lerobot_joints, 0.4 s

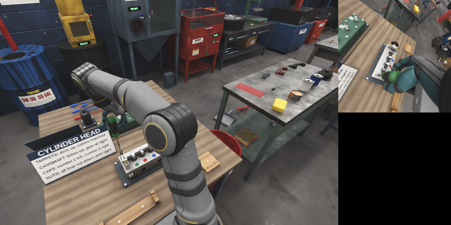R joints 13 26 33 73 -26 92 129, 509 51 307, 16 36 -92, -30 -87 -39, 39, tips 13 14 105, 20 66 106, 5 66 106. Torso joints 591. Base. Camera 11 113 752, 64 -41 -65, -54 -84 0
{"j1.pos": 13.2, "j2.pos": 26.1, "j3.pos": 33.3, "j4.pos": 72.8, "j5.pos": -25.8, "j6.pos": 92.4, "j7.pos": 128.7, "grip.pos": 49, "thumb_x.pos": 12.9, "thumb_y.pos": 13.8, "thumb_z.pos": 104.8, "index_x.pos": 20.0, "index_y.pos": 65.5, "index_z.pos": 105.7, "middle_x.pos": 5.4, "middle_y.pos": 65.8, "middle_z.pos": 105.6, "t1.pos": 591.5, "forward.pos": 0.0, "left.pos": 0.0, "turn_left.pos": 0.0}

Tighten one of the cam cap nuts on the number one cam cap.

{"j1.pos": 25.9, "j2.pos": 21.0, "j3.pos": 44.2, "j4.pos": 82.7, "j5.pos": -29.2, "j6.pos": 74.5, "j7.pos": 69.1, "grip.pos": 49, "thumb_x.pos": 13.1, "thumb_y.pos": 12.9, "thumb_z.pos": 104.7, "index_x.pos": 20.0, "index_y.pos": 66.3, "index_z.pos": 105.7, "middle_x.pos": 5.5, "middle_y.pos": 64.8, "middle_z.pos": 105.6, "t1.pos": 592.1, "forward.pos": 0.0, "left.pos": -0.1, "turn_left.pos": 0.0}
